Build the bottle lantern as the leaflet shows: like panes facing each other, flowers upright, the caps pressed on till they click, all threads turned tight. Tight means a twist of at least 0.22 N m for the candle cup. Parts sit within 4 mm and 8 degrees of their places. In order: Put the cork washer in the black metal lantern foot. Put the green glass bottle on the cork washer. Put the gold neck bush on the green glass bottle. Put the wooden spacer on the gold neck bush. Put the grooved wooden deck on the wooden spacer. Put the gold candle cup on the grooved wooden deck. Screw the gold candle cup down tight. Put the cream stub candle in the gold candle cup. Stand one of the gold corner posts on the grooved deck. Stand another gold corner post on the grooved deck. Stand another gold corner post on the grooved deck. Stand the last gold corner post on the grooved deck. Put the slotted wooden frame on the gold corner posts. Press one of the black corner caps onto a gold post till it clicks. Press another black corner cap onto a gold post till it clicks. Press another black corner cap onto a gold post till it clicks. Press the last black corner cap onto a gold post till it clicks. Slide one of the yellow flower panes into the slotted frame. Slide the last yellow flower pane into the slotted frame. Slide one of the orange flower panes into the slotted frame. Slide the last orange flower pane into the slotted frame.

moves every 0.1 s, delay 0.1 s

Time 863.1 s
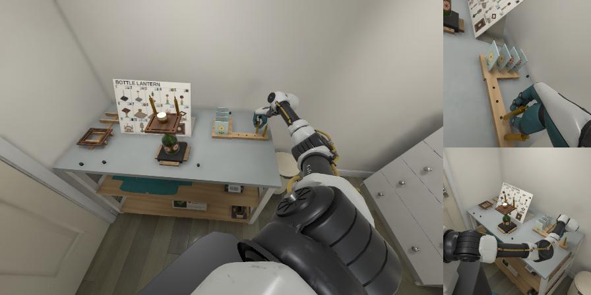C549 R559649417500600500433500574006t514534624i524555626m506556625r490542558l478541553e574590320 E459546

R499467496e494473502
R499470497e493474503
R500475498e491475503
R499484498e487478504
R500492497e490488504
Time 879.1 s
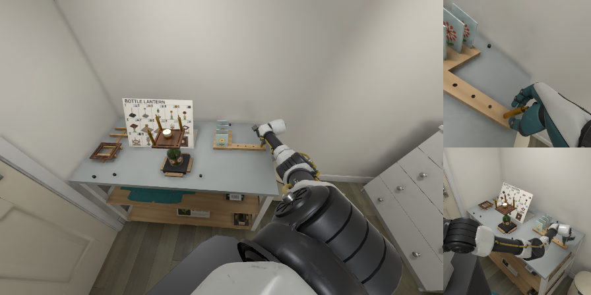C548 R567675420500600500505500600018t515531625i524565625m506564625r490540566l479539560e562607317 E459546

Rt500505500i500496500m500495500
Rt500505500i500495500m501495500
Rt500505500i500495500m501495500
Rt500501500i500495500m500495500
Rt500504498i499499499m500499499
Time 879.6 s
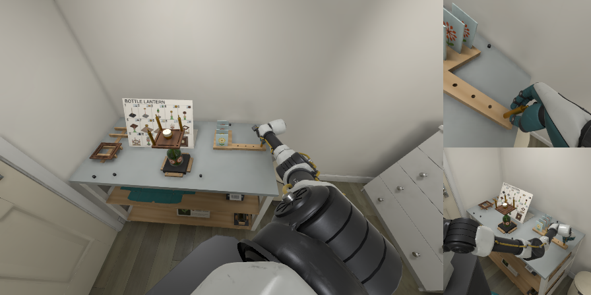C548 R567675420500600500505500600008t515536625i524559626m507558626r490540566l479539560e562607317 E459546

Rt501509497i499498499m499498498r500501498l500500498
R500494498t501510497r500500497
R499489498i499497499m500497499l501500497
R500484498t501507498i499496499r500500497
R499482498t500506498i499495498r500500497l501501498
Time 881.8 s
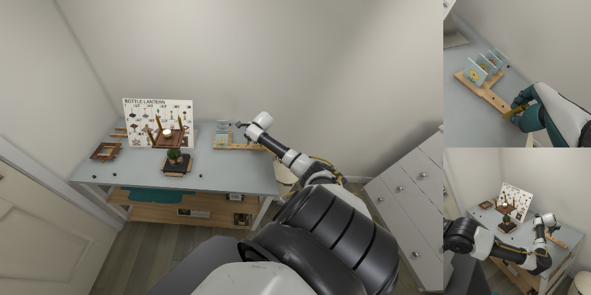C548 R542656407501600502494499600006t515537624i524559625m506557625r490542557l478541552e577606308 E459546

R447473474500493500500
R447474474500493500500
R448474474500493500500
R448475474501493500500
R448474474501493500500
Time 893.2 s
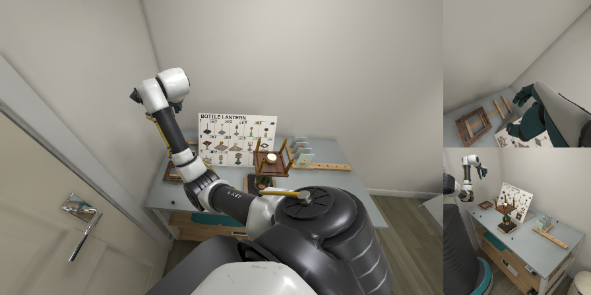C548 R453600372496600502455496589042t515518625i524575626m507576625r490540566l479539560e492611302 E459546

B507504500
hold
hold
hold
hold
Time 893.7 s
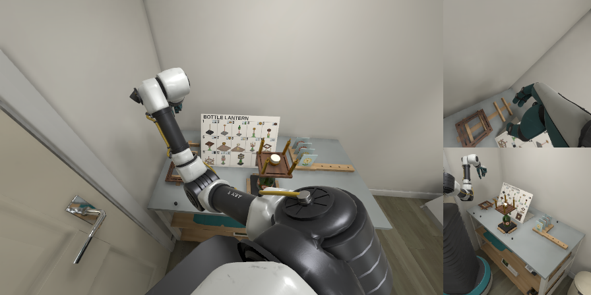C548 R453600372496600502455496589042t515518625i524575626m507576625r490540566l479539560e490611303 E459546

hold
R495512498500495500500
R493525498500489499500
R490540497500483499500
R488545497500480499500
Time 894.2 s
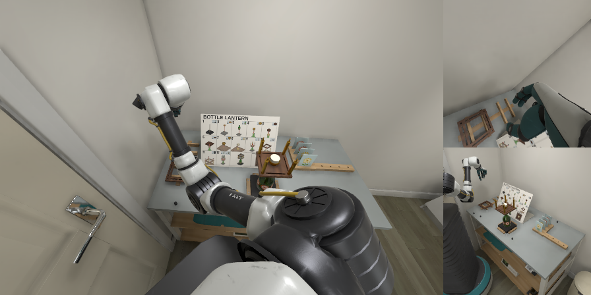C548 R451605372496600502449497586042t515518625i524575626m507576625r490540566l479539560e492613302 E459546

R487551496500479499500
R486551497501478499500
R486550497501478500500
R486549497500479500500
R487549497500479500500
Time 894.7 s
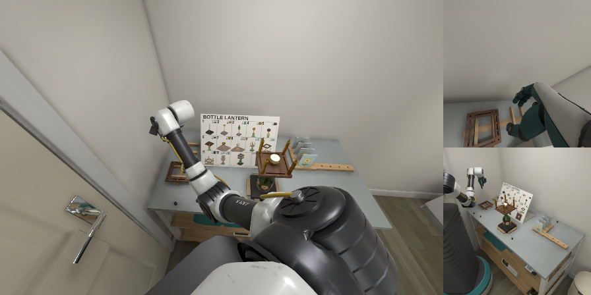C548 R445629371498600501423497563042t515518625i524575626m507576625r490540566l479539560e500621298 E459546

R486549497500479499500
R486549497501478499500
R486549497501479499500
R486549497501479500500
R486548497500479500500
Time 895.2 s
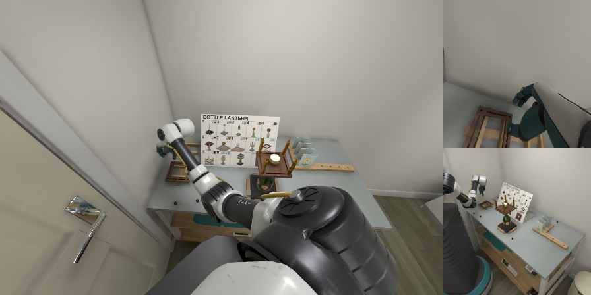C548 R438656370499600500404499529042t515518625i524575626m507576625r490540566l479539560e502622299 E459546

R488543497500481500500
R490535498500484499500
R494521498501490500500
R497509498
hold
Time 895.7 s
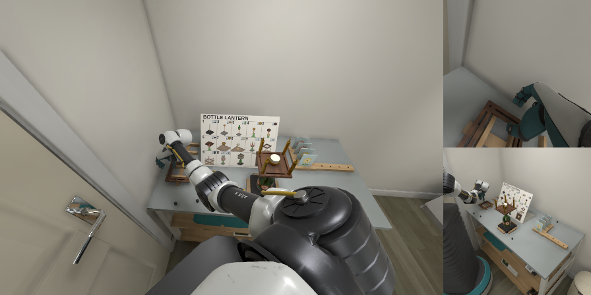C548 R433674370500600500400500503042t515518625i524575626m507576625r490540566l479539560e498616304 E459546

R500499498500500500500
R500498499
R500498499
hold
R500503499
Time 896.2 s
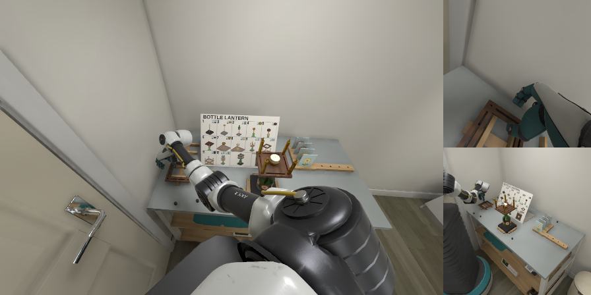C548 R433674370500600500400500503042t515518625i524575626m507576625r490540566l479539560e498615304 E459546

R501512499
R501520499
R501523499
R500519499
R500511499
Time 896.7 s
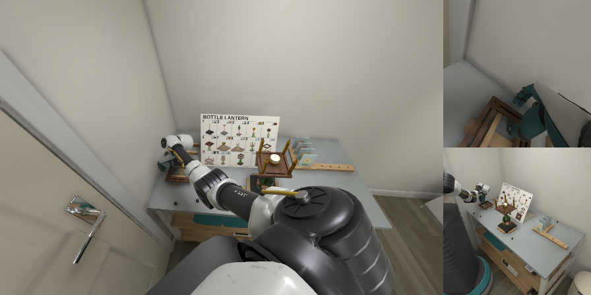C548 R433682370500600500400500503042t515518625i524575626m507576625r490540566l479539560e497614306 E459546

R499503499
hold
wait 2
Rt500507500i500494500m500495500
hold
Ri500494500m500495500
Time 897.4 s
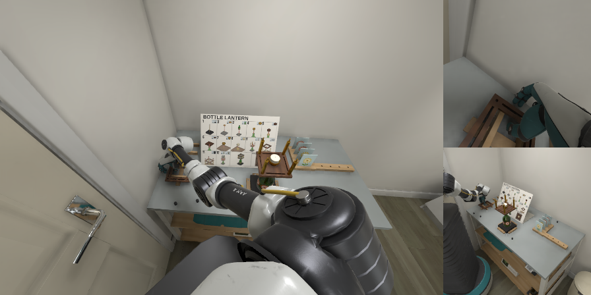C548 R433684370500600500400500503039t515520625i524574626m507575625r490540566l479539560e496612307 E459546

Rt500505500i500494500m500494500
Rt500505500i500494500m500495500
Rt500505500i500494500m500494500
Rt500505500i500494500m500494500
Rt500500499i499499500m500494500
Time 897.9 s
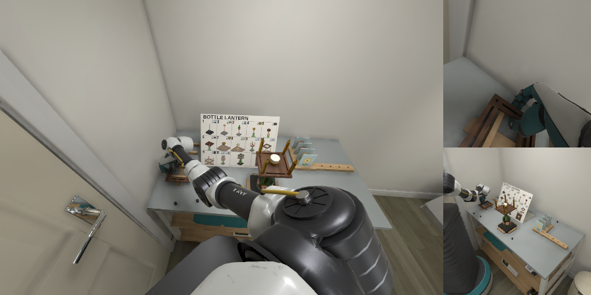C548 R433684370500600500400500503021t515528625i524564626m507566626r490540566l479539560e496612307 E459546

Rt500503499i499497499m500499499
Rt500509498i499496499m500498499r500500499l500500499
Rt501514497i499494498m499497498r500500497l501500497
Rt501515496i499493498m499495498
R501497499r500500497l501501497
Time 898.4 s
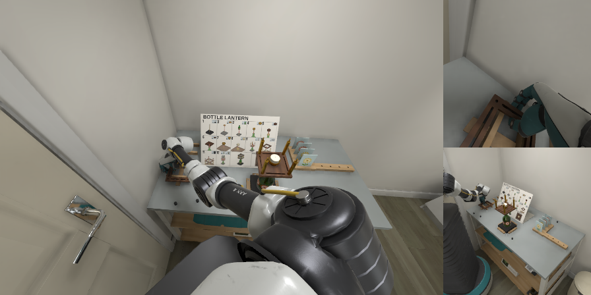C548 R433684370500600500400500503019t515529625i524563626m506563626r490540565l479539558e496612307 E459546

R501492499r500500497l501500497
R500485499r500500497l500500498
R500481499r500500497l500500498
R500480499
R500485498r500501497l500501498
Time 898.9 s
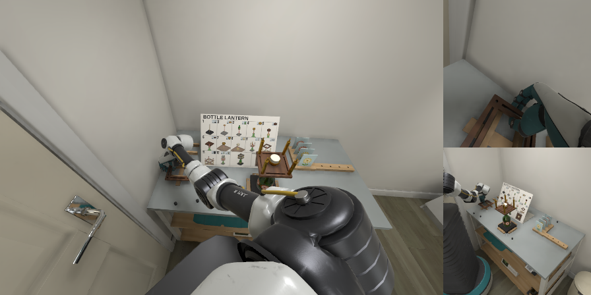C548 R433680370500600500400500503018t515530625i524563626m506563625r490540560l479539554e497614306 E459546

R500491498
hold
R500497499r499501499l500501499
hold
hold
Rt501513497r500501499l500501499
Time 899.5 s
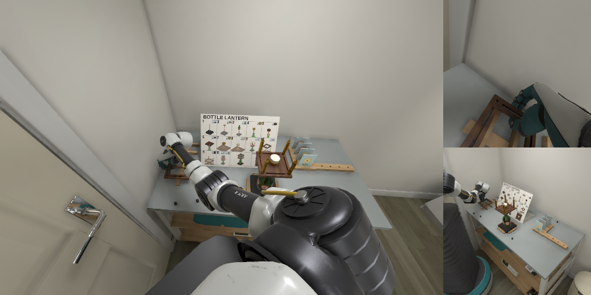C548 R433677370500600500400500503018t515530625i524563626m506563625r490541557l478541552e498615305 E459546

hold
R503493499
R505487499
R503482499
R498483498
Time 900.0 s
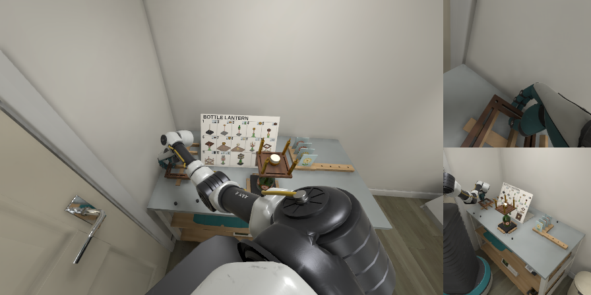C548 R434674370500600500400500503018t515529625i524563626m506563625r490542556l478542551e499616304 E459546

R496488498
R496493498
hold
hold
hold
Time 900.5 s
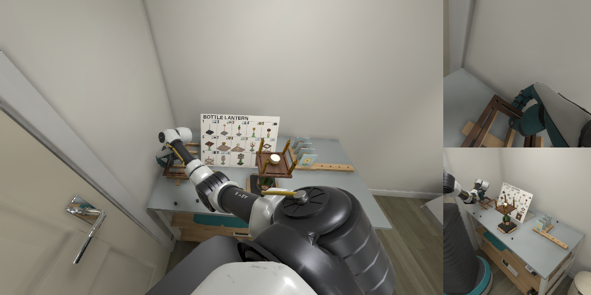C548 R433671370500600500400500503018t515529625i524563626m506563625r490542556l478542551e498616304 E459546

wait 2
B498503496
B493511484
B486523468
B480534453
B476541443
B474543439
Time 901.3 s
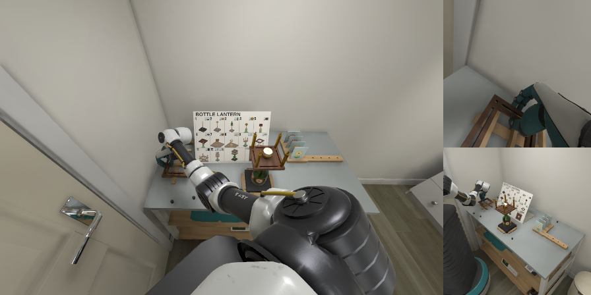C548 R433671368500600500400500503018t514529625i524563626m506563625r490542556l478542551e498616301 E459546

B475542442
B479535451
B485525464
B493513480
hold
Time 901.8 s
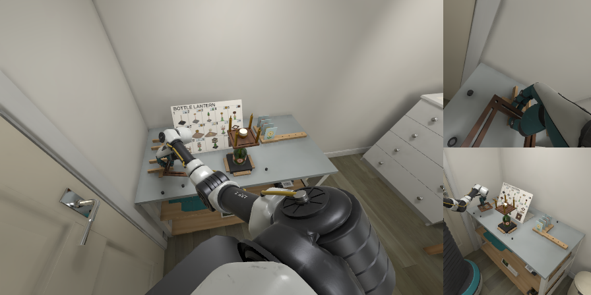C547 R433670371500600500400500503018t514529625i524563626m506563625r490542556l478542551e499616306 E459546

hold
hold
hold
hold
hold
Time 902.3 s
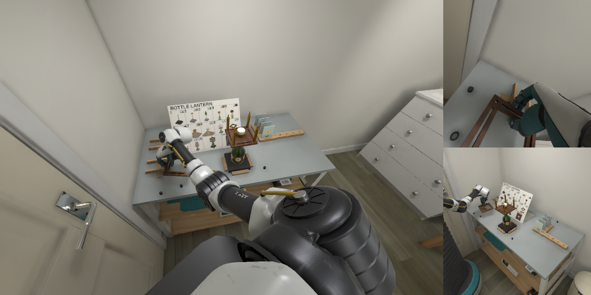C548 R433671370500600500400500503018t514529625i524563626m506563625r490542556l478542551e498616304 E459546

hold
hold
hold
hold
R507486502500499499500
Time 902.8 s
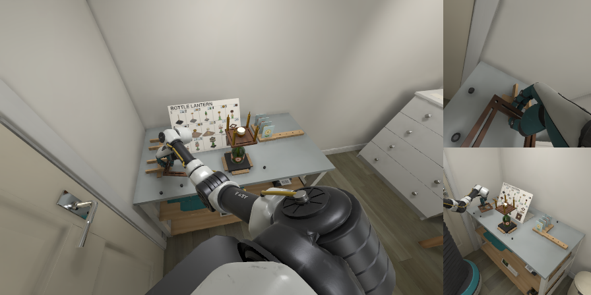C548 R433671370500600500400500503018t514529625i524563626m506563625r490542556l478542551e498616304 E459546

R515472505501498499500
R524458510501497498500
R528454511501497498500
R530449514500497498500
R530448514500497498500
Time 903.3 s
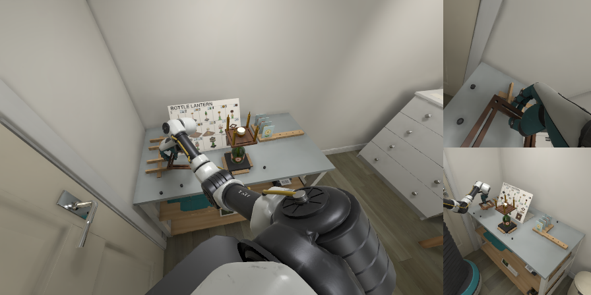C548 R439660373501600501400501501018t514529625i524563626m506563625r490542556l478542551e503616307 E459546

R530448515501497498500
R530448514501497498500
R531448514501497498500
R531449513501497499500
R532450513501497499500
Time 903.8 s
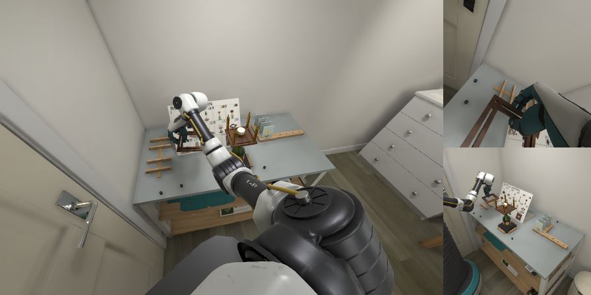C548 R455634381504600503400504495018t514529625i524563626m506563625r490542556l478542551e511610317 E459546

R534450512501497499500
R536452511502497500500
R538454510502497500500
R542458508502496501500
R546462507501496501500
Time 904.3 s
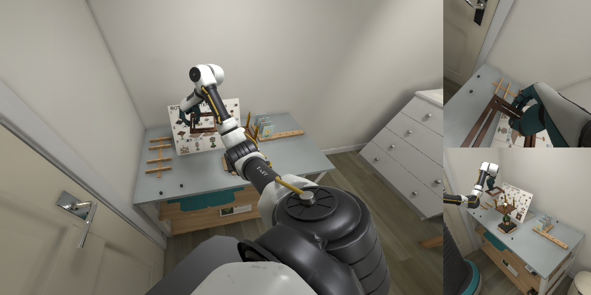C548 R472612387504600506401505490018t514529625i524563626m506563625r490542556l478542551e522601327 E459546

R552474504499495501500
R557485502498495500500
R558500499496495500500
R556508496495496501500
R550512494495496501500
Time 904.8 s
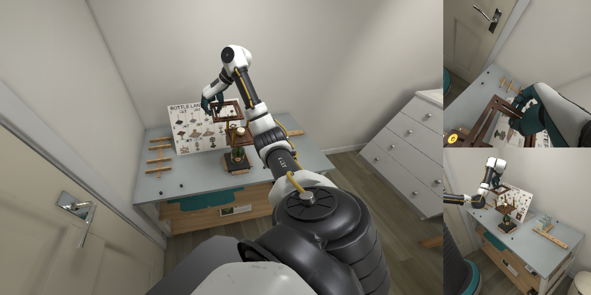C548 R496602390503600505402504483018t514529625i524563626m506563625r490542556l478542551e544592332 E459546

R540510492497497500500
R524506494498498500500
R511502496
hold
R500499498
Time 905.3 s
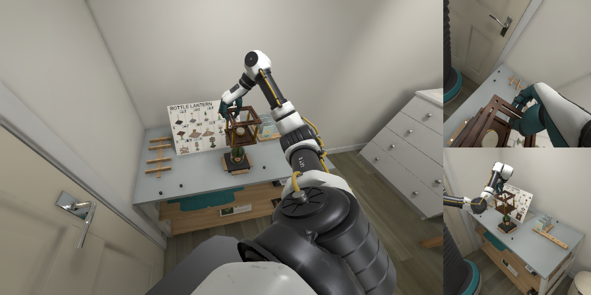C548 R513606388502600500402501478018t514529625i524563626m506563625r490542556l478542551e562588329 E459546

hold
hold
hold
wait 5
R500502498
R499506498
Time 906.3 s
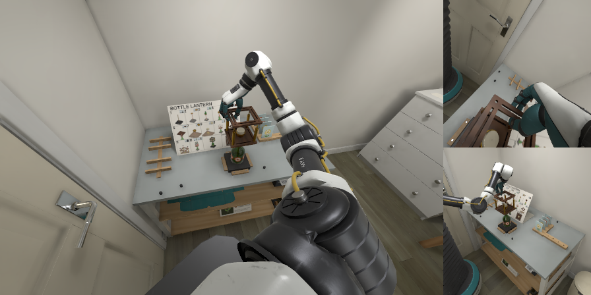C548 R513607388502600500402502478018t514529625i524563626m506563625r490542556l478542551e562588329 E459546

R499508498
R499507498
R500506498
R500506498
hold
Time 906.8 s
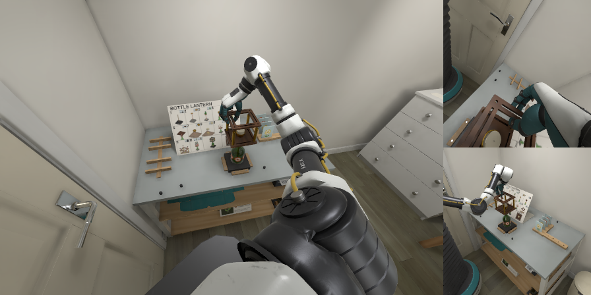C548 R513610388502600500402502478018t514529625i524563626m506563625r490542556l478542551e563590328 E459546

R500501498
hold
hold
R499498499
hold
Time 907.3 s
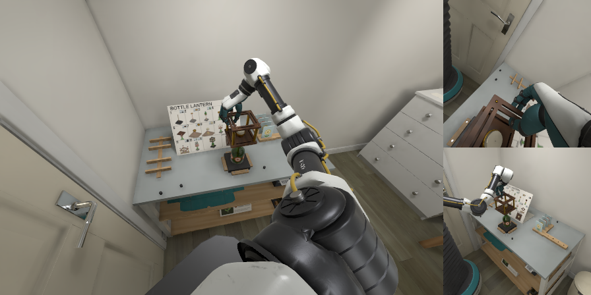C548 R513612388502600500402502478018t514529625i524563626m506563625r490542556l478542551e563590328 E459546

hold
R500498498
R500499498
R500503498
R500505498
R500506498
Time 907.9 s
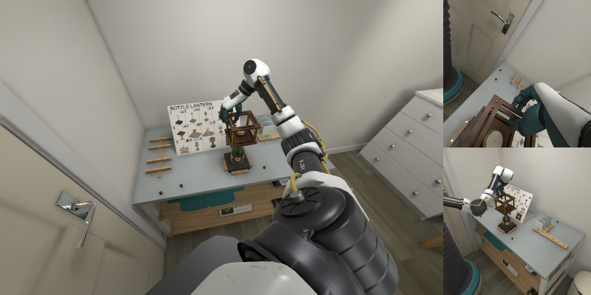C548 R513613388502600500402502478018t514529625i524563626m506563625r490542556l478542551e563590328 E459546

R500503499
hold
hold
hold
Rt501507498i500496499m500497499
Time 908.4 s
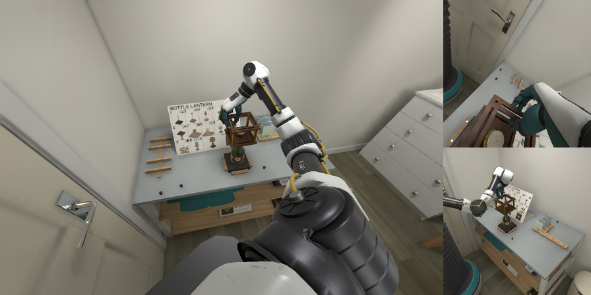C548 R513615388502600500402502478018t514529625i524563626m506563625r490542556l478542551e563591327 E459546

Rt501500500i500499500m500499500
Rt500498500i500502500m500502500
Rt500496500i500505500m500505500
R500499498t500494500i500509500m500508500r500499502l500499501
Ri500507500m500505500r500497503l501498505
Rt500498500i500503500r500499506l500499503
Rr500500504l501499505
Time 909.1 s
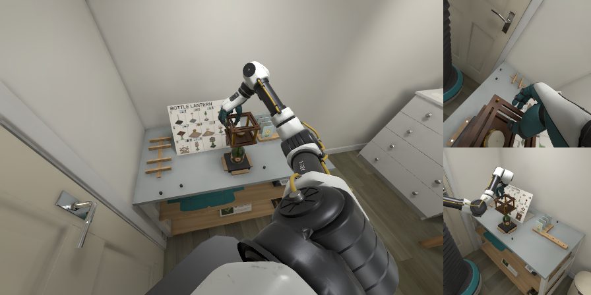C548 R513615388502600500402502478033t515523625i524571626m506570626r490541558l478541553e564591327 E459546

Rr500499503l501499504
Rr500500502
R500494499r500500502l500499502
R500486499r500500502
R500480499r500500502l500500501
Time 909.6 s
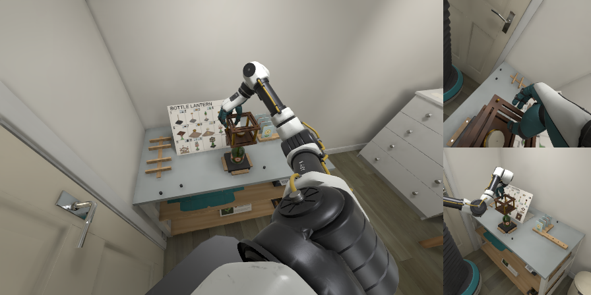C548 R513615388502600500402502478033t515523625i524571626m506570626r490540563l479539558e563591327 E459546

R500477499r500500502
R499480499
R500486499
R500493498
R500497498
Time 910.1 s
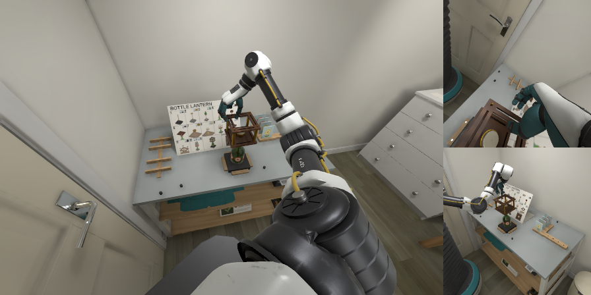C548 R513606388502600500402502478033t515523625i524571626m506570626r490540566l479539559e562588329 E459546

hold
hold
R486496491500499500500t501506499i500496499m500498499
R472495483500498500500t501516496i499492498m500493498r500501498l500500498
R457503475500497500500t501508498i499496499m500497499r500501500l501500500
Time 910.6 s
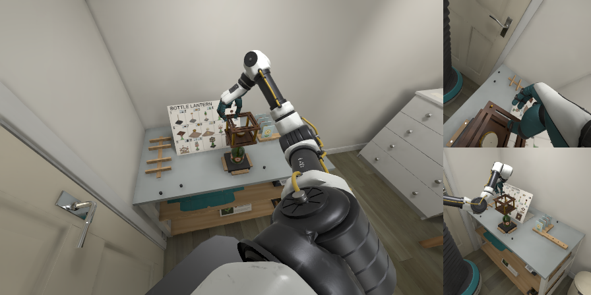C548 R510606387502600499403502478028t515526624i524568625m506569625r490540566l479539559e561589329 E459546

R452514472500496500500t501514496i499493498m500493498r500501498l500500498
R450525472500496500500t499493502i500503501m500502501r500500501l500500501
R452530473500496500500t499491502i501503501l500500501
R454533474500496501500
R456535474500496501500
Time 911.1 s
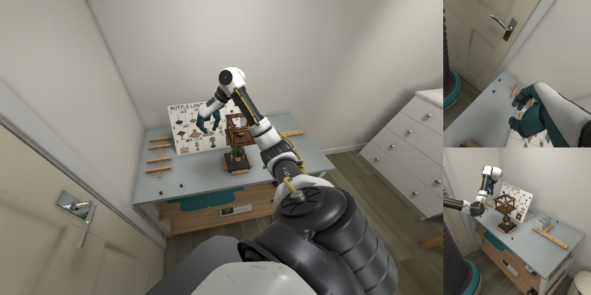C548 R488615374502600500404502471023t515529624i524566625m506567625r490540566l479539559e549601326 E459546

R457537474501496501500
R458538475501496500500
R458539475500496500500
R459540476500497500500
R459541476500497500500
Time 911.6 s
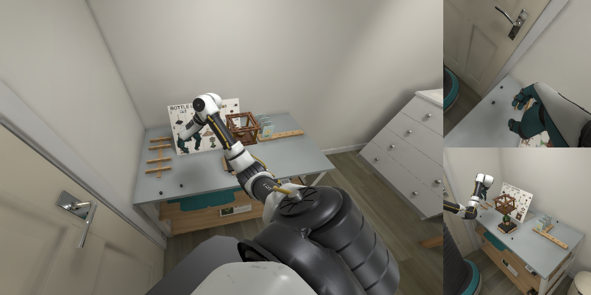C548 R468634363501600500406501465026t515526624i524567625m506567625r490540566l479539559e530617315 E459546

R459541476501497501500
R460541476501496501500
R460541476501496501500
R460541477500496500500
R459541477500497500500
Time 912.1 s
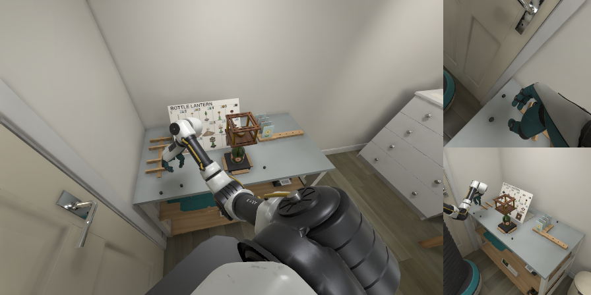C548 R449655352500600500408500460026t515526624i524567625m506567625r490540566l479539559e512624301 E459546

R459541477501497500500
R461540477501497501500
R465535479501497501500
R471529483
R481518489501498500500
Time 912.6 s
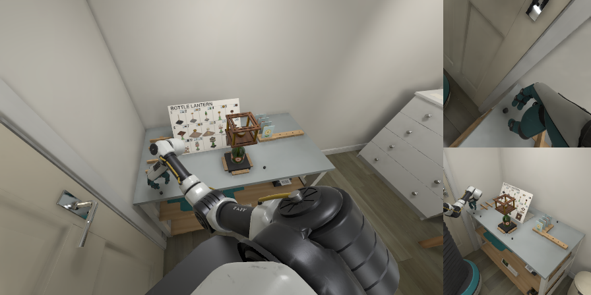C548 R431675342500600500411500455026t515526624i524567625m506567625r490540566l479539559e497623292 E459546

R491508494
hold
hold
hold
hold
R501508500
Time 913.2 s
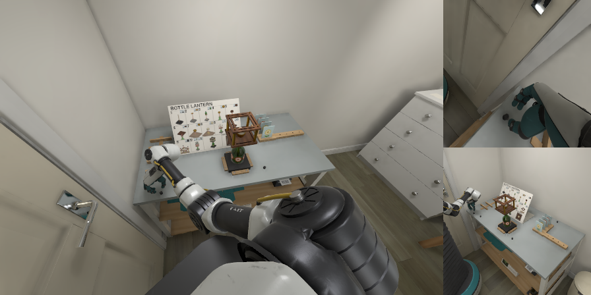C548 R427678340500600500411501454026t515526624i524567625m506567625r490540566l479539559e493621291 E459546

R502518500500501501500
R502525500
R501523499
R500516499500500500500
R500508499
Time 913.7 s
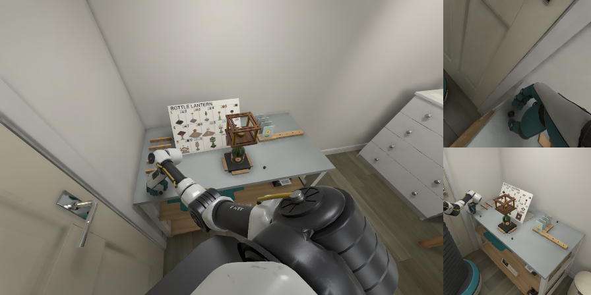C548 R427687340500600500411500455026t515526624i524567625m506567625r490540566l479539559e494621293 E459546

hold
hold
hold
Rt500505500i500496500m500496500
hold
Ri500496500m500496500
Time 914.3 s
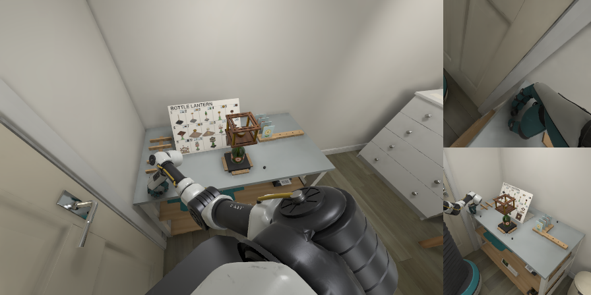C548 R427689340500600500411500455024t515527624i524566625m506567625r490540566l479539559e493620293 E459546

Rt500504500i500496500m500496500
Ri500496500m500496500
Rt500503500i500495500m500495500
Rt500504500i500495500m500495500
Rt500504500i500495500m500495500
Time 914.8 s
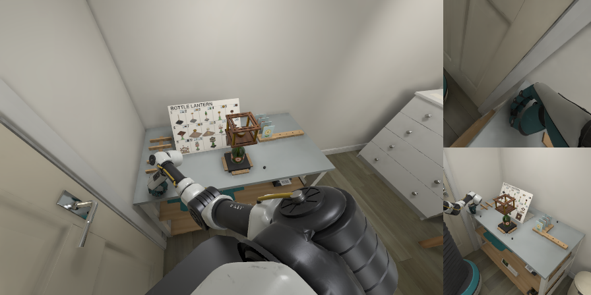C548 R428689340500600500411500455011t515533624i524559625m506560625r490540566l479539559e493620293 E459546

Rt500499500i500495500m501500500
Rt500503499i499499499m500499499
Rt501508497i499498498m500497498r500500499l500500499
Rt501512497i499498499m499495498r500500497l501500497
R500497499t501509497i499497499m500496498
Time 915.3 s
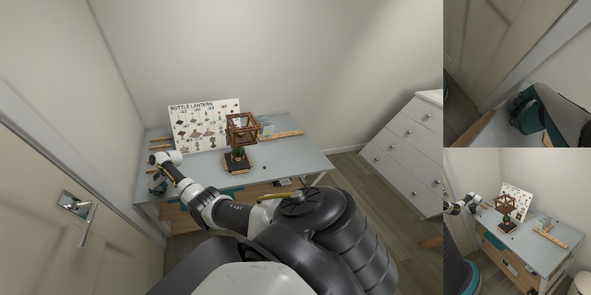C548 R427689340500600500411500455008t515533624i524556625m506558625r490540566l479539559e493620293 E459546

R500489499t501507498r500500497l501501497
R500482499i499496498r500500497l500500498
R499482499l500500498
R500489498t500508498i499496499r500500497l500500498
R500495498l500501498
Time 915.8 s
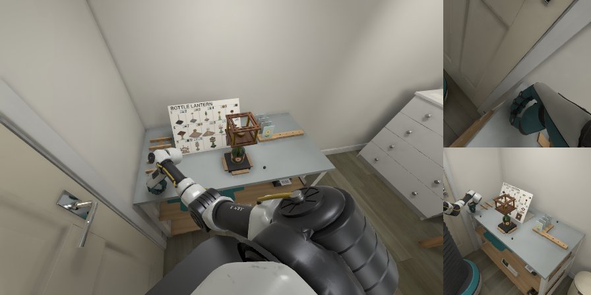C548 R427685340500600500411500455007t515535624i524556625m506557625r490540561l479540555e494621292 E459546

Rr500501497l500501498
Rl500501498
Rt500509497
Rr499501498l500501499
R505493502500501500500i499495498m500495498l500501499
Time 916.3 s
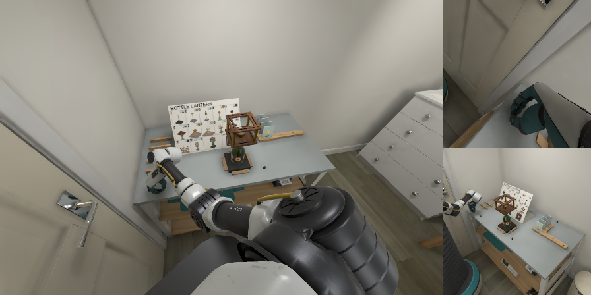C548 R427684340500600500411500455007t515535624i524556625m506557625r490541558l478541552e494621292 E459546

R513483509500502500500r500501499
R523471517500504500500t501509497r500501499
R530463522500505500500t501510497m499495498
R534458524500506500500
R535457525500506500500
